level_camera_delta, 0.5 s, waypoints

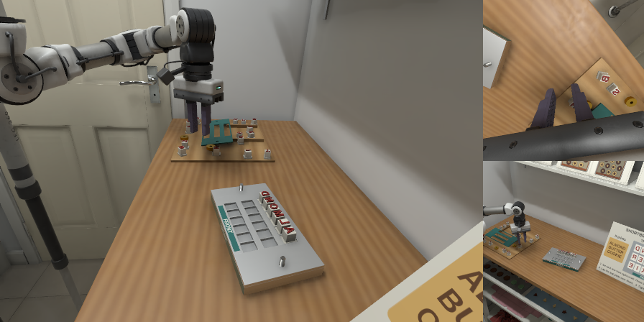R -93 213 583, 2 100 0, -88 1 48, 26. Base. Camera 329, 2 45 89, 100 -5 0

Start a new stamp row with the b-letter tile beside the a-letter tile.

R434561568501556501500 B500500500
